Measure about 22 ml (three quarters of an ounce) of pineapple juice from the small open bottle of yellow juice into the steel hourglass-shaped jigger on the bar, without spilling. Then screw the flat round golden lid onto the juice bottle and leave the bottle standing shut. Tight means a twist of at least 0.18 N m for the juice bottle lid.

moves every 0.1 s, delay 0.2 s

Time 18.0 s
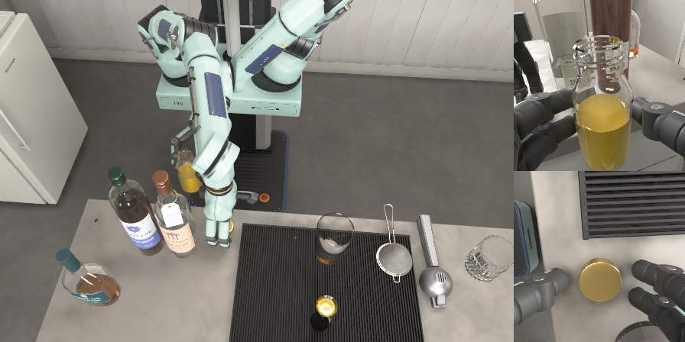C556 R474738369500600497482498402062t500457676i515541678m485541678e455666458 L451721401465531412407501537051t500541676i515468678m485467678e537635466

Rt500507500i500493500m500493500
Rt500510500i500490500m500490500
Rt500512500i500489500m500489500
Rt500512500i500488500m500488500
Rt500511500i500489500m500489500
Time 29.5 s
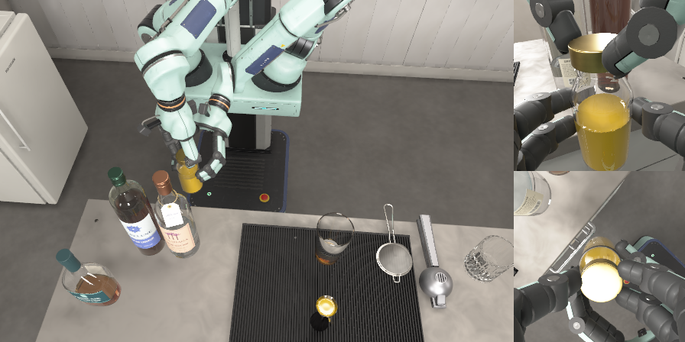C556 R450702399499600499448500585033t500472676i515527677m485527677e470648485 L451721401465531412407501537051t500541676i515468678m485467678e537635466

R500500500500498500500 L500499500500500500500
hold
hold
L500500501
hold
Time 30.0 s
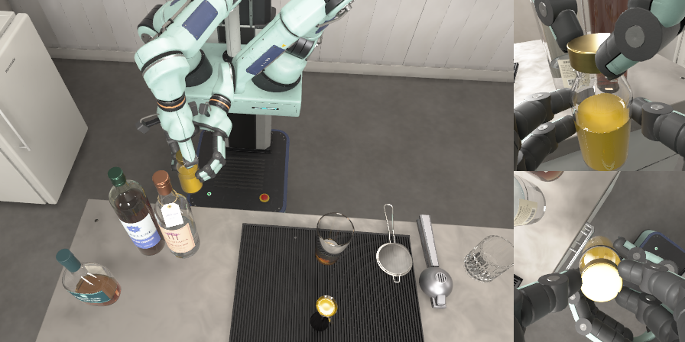C556 R450702399499600500455500590033t500472676i515527677m485527677e471649484 L451721401464531412408501538051t500540676i515467678m485467678e538635466

Rt500517495i500487497m500485496
Rt500506499i500496499m500495499
Rt500499500i500501500m500501500
hold
hold
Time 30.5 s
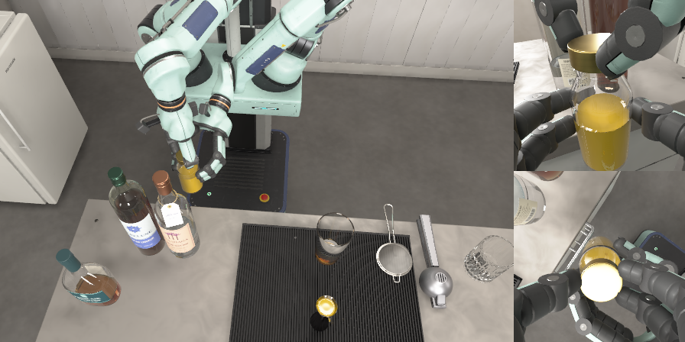C556 R450702399499600500456500590034t500471676i515527677m485528678e471649484 L451721401464531412407501538051t500540676i515467678m485467678e538635466

Rt500500499i500501500m500501500
Rt500497500i500503500m500502500
Rt500492500i500507500m500507500
Rt500490500i500510500m500510500
Rt500493500i500507500m500507500
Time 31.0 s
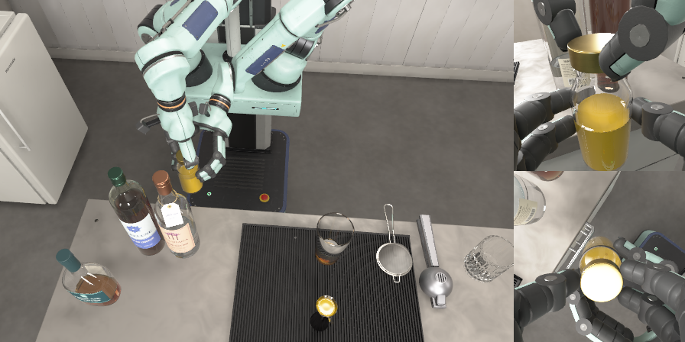C556 R450702399499600500456500590039t500469676i515530678m485531678e471649484 L451721401464531412407501538051t500540676i515467678m485467678e538635466

Rm500503500
hold
R500498501
R499492501
R498485502
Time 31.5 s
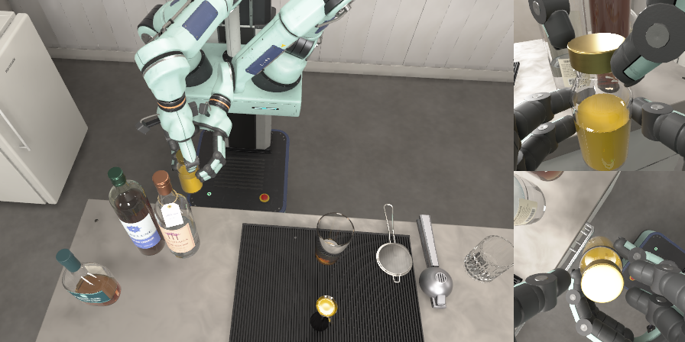C556 R450702399499600500456500590056t500460676i515539678m485539678e471649484 L451721401464531412407501538051t500540676i515467678m485467678e538635466

R491476509
R483470517 L500499499
R472474527 L504498496
R465483534 L509498491
R464488536 L518498481
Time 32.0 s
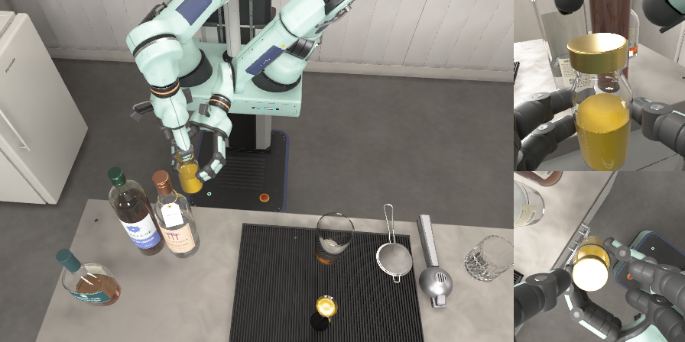C556 R446693403499600500456500590056t500460676i515539678m485539678e467643487 L451721401464531412407501538051t500540676i515467678m485467678e538635466

R467490533 L525497473
R472492528 L532496466
R478494522 L536496463
R485495515 L539496462
R490497510e500498505 L540496462
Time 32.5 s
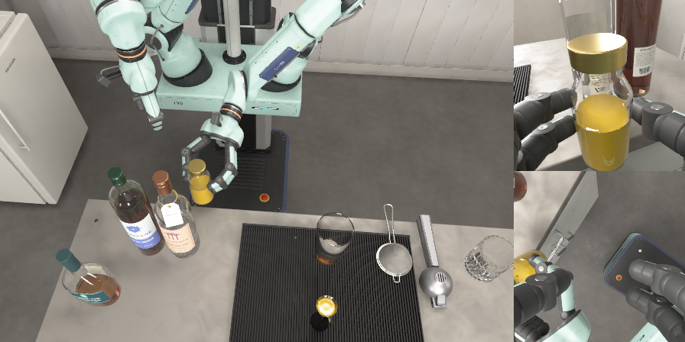C556 R429686419500600499456501590056t500460676i515539678m485539678e462633501 L461720390465531412407501538051t500540676i515468678m485467678e546635468

L540496461
L539497462
R500500500 L537498464
L534500467
L528504473
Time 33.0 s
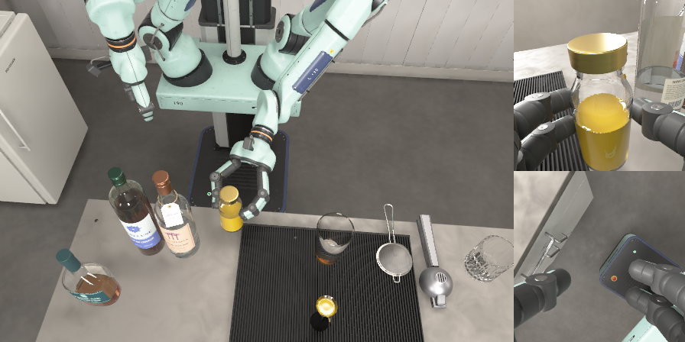C556 R425685424499600500456500590056t500460676i515539678m485539678e461631504 L482719369464531412407501538051t500540676i515467678m485467678e559637471

L521507479500500501500
L512508487
L505508495
L501505499500500500500
hold
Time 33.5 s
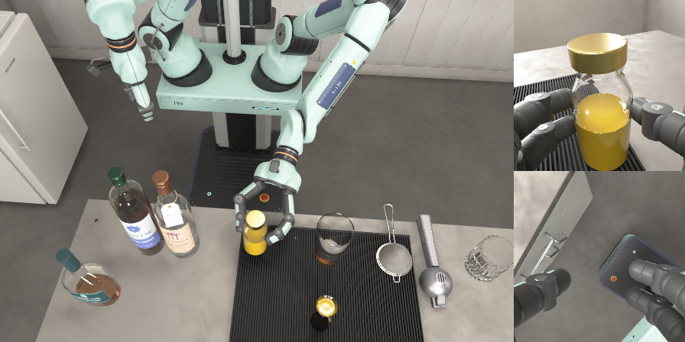C556 R425685424499600500456500590056t500460676i515539678m485539678e461631504 L495721356464531412408500538051t500540676i515467678m485467678e567643468

hold
hold
hold
L500501500
L500502500
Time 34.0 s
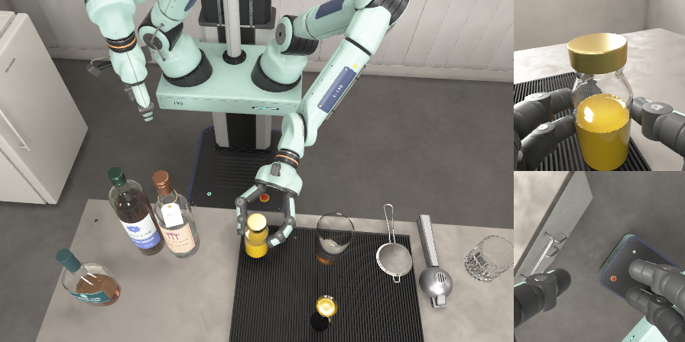C556 R424685424499600500456500590056t500460676i515539678m485539678e461631504 L496723356464531412408500538051t500540676i515467678m485467678e567644467

L500502500
L500502501
L500503501
L500499500
hold
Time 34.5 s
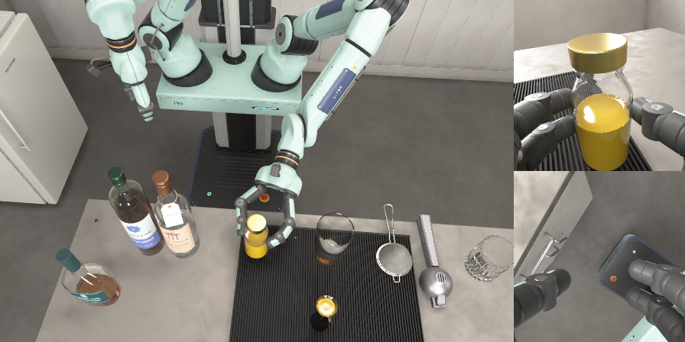C556 R424685424499600500456500590056t500460676i515539678m485539678e461631504 L495724356464531412408500538051t500540676i515467678m485467678e567645467

hold
hold
hold
hold
L500500501t500480495i500517495m500517495
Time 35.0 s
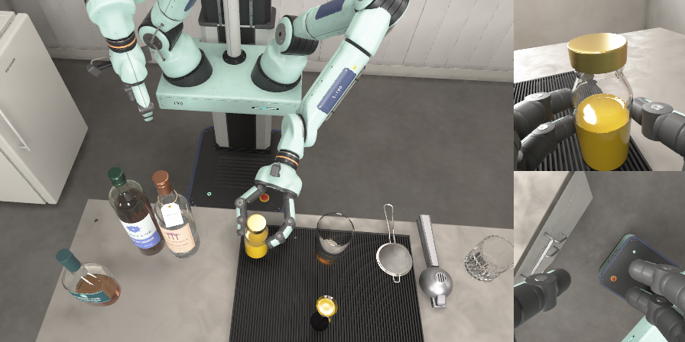C556 R424685424499600500456500590056t500460676i515539678m485539678e461631504 L495723356464531412408500538051t500540676i515467678m485467678e567645467

Lt500492499i500507499m500507499
Lt500501500i500499500m500499500
hold
Li500499500m500499500
Lt500500499m500499500
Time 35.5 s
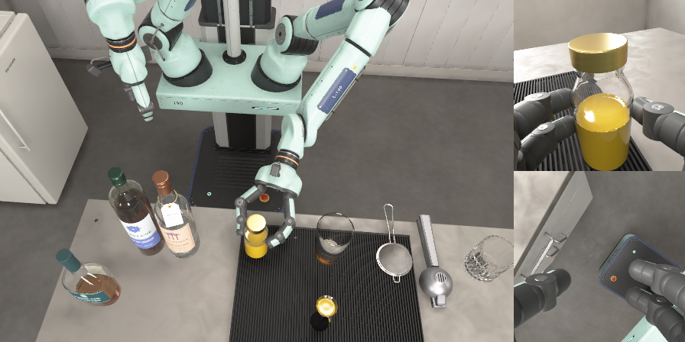C556 R424685424499600500456500590056t500460676i515539678m485539678e461631504 L495723356464531412408500538053t500542677i515467678m485466678e567645467

Lt500502500i500498500m500498500
Lt500506500i500492500m500492500
Lt500510500i500487499m500488499
Lt500507500i500489500m500490500
Lt500503500
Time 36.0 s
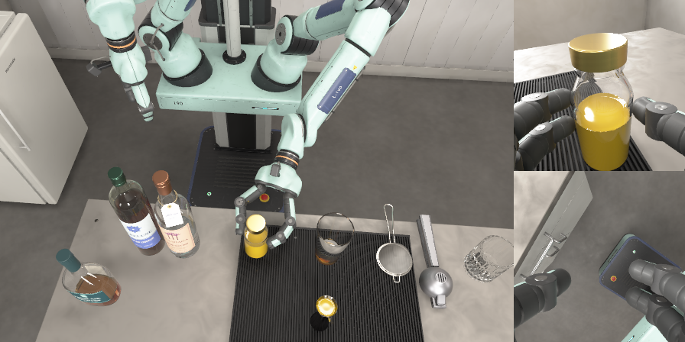C556 R424685424499600500456500590056t500460676i515539678m485539678e461631504 L495724356464531412408500538060t500545676i515463678m485463678e567645467

Lt500499500
Lt500498500m500499500
L502499504
L504498509
L507495518
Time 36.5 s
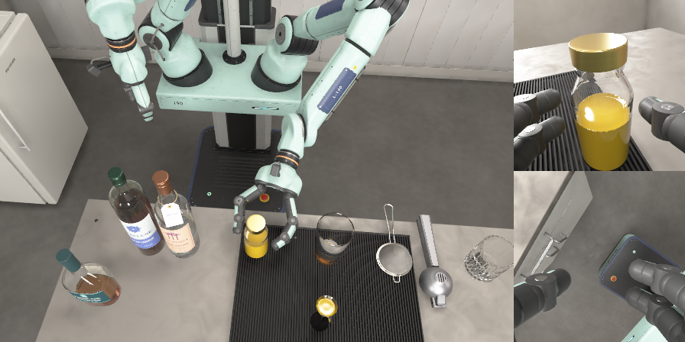C556 R424685424499600500456500590056t500460676i515539678m485539678e461631504 L496723356464531412408500538076t500551676i515453678m485453678e567645467

L510492526t500499500
L513487533
L516484537
L515482536
L513481532
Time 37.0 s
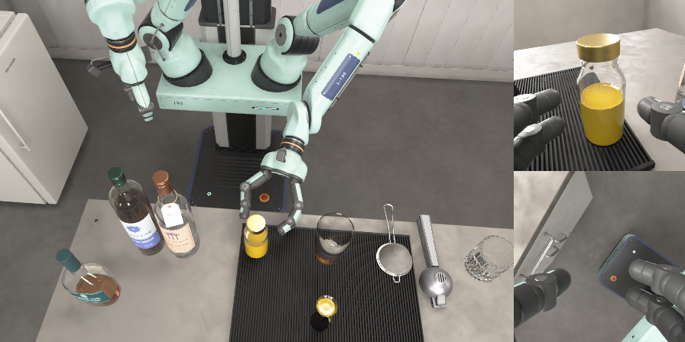C556 R424685424499600500456500590056t500460676i515539678m485539678e461631504 L500720367464531412407500538075t500550676i515452678m485453678e570639476

L510483526
L508486520
L506491514
L504494508
L502497504
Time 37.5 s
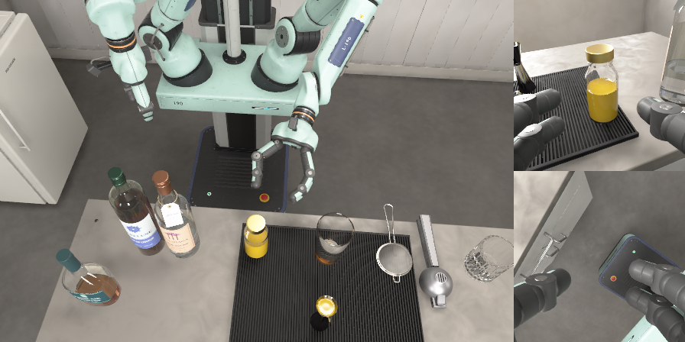C556 R424685424499600500456500590056t500460676i515539678m485539678e461631504 L506711382464531412407500538074t500549676i515452678m485453678e569628496

hold
hold
hold
hold
hold
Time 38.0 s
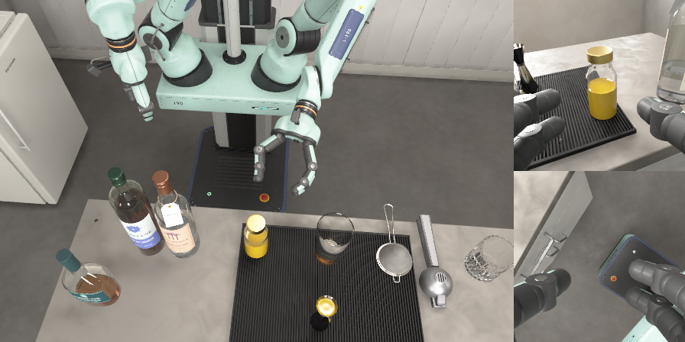C556 R424685424499600500456500590056t500460676i515539678m485539678e461631504 L507710385464531412408500538074t500549676i515452678m485453678e568627499

hold
hold
hold
hold
hold
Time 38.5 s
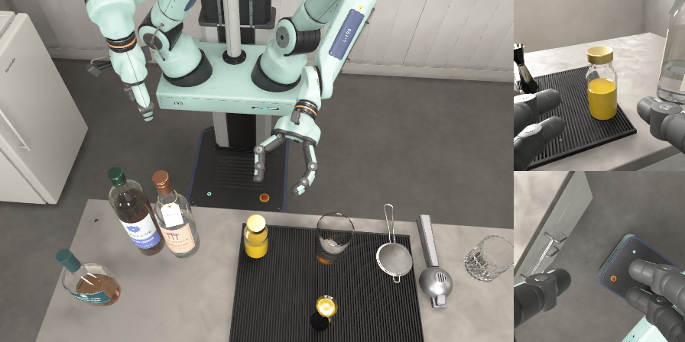C556 R424685424499600500456500590056t500460676i515539678m485539678e461631504 L507710384464531412408500538074t500549676i515452678m485453678e568627499

hold
hold
hold
hold
hold
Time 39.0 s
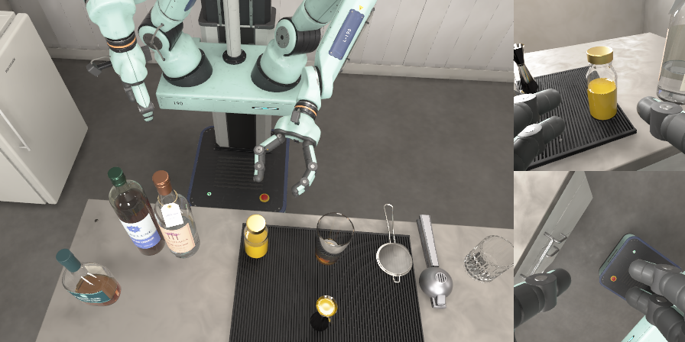C556 R424685424499600500456500590056t500460676i515539678m485539678e461631504 L507710384464531412408500538074t500549676i515452678m485453678e568627499

hold
hold
hold
hold
hold
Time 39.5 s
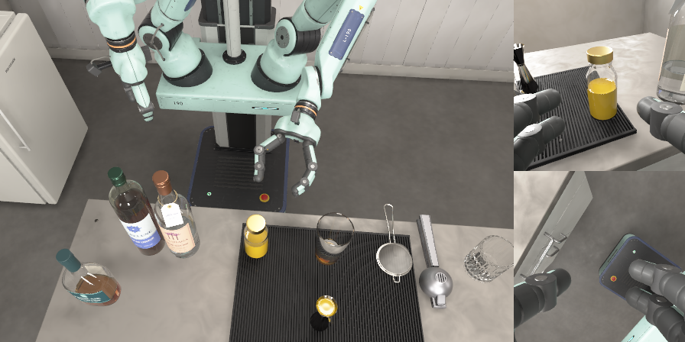C556 R424685424499600500456500590056t500460676i515539678m485539678e461631504 L507710384464531412408500538074t500549676i515452678m485453678e568627499

done
